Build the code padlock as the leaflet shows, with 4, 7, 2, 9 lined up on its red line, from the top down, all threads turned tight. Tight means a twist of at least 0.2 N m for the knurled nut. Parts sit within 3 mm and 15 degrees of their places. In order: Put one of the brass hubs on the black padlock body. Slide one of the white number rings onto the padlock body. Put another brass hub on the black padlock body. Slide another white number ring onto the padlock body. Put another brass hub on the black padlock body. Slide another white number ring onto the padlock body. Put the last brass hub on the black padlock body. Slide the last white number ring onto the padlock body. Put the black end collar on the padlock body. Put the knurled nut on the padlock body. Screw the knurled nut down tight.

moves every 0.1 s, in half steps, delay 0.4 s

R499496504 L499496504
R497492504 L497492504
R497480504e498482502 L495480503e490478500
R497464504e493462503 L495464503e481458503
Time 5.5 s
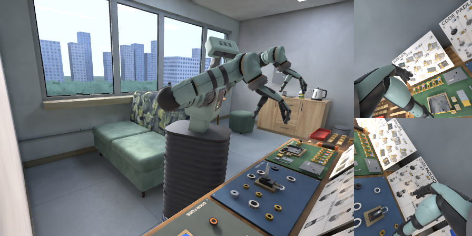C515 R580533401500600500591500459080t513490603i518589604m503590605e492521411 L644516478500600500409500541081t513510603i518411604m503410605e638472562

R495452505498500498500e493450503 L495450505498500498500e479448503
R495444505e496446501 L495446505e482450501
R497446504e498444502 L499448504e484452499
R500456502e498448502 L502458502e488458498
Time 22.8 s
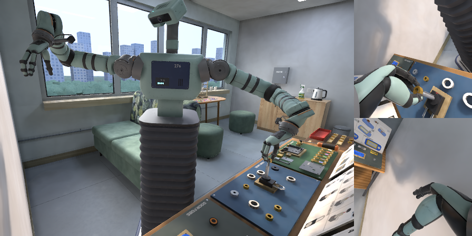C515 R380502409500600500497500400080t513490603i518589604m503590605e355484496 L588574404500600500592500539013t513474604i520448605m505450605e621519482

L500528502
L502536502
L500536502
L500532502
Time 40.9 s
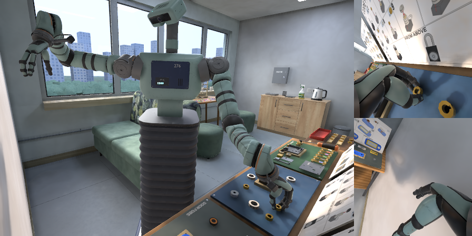C515 R380502408500600500497500400080t513490603i518589604m503590605e355484496 L583597371500600500402500479013t513475604i520449605m505449605e562552442

L508460528500564500500
L507460530500568500500e581502562
L505460529500572502500e591488560
L505460529502572502500e594474558
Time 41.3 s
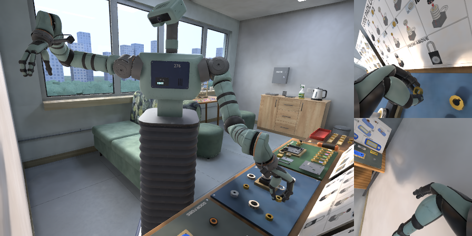C515 R380502408500600500497500400080t513490603i518589604m503590605e355484496 L583589374500600500400500507013t512475604i521450605m505449605e569556450

L505458529502572500500
L507458532502572500500
L507458532500572502500
L505460531500572502500
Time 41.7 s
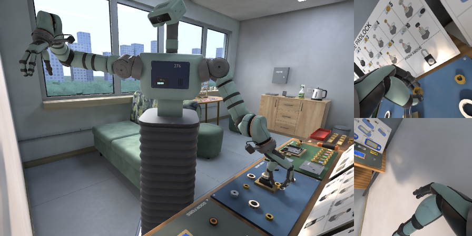C515 R380502409500600500497500400080t513490603i518589604m503590605e355484496 L584582380500600499414501551013t512475604i521450605m505449605e583555461

L506468536500572502500
L509484540502572502500
L511496544502572502500
L510502548500572502500
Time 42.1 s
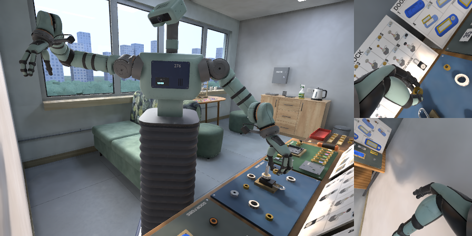C515 R380502408500600500497500400080t513490603i518589604m503590605e355484496 L585572387501600500459501591013t512475604i521450605m505449605e605543476

L509504544499566504500
L510504538500558502500e519464532
L509502530500548502500
L507500521500534502500
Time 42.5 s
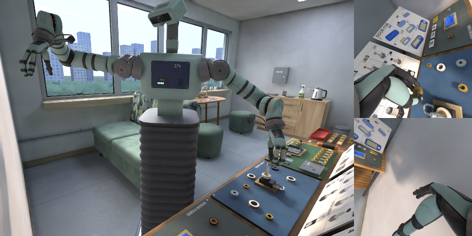C515 R380502409500600500497500400080t513490603i518589604m503590605e355484496 L587571397501600500514500599013t512475604i521450605m505449605e616530488

L504500513500520500500
L501498504500508500500
hold
hold
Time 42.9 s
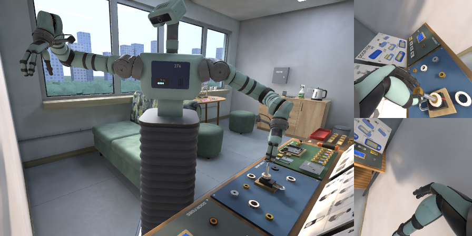C515 R380502409500600500497500400080t513490603i518589604m503590605e355484496 L588572403500600500546500589013t512475604i521450605m505449605e619525493

hold
L502506502
L500516502
L500520502
L500522500t502488497i498507498
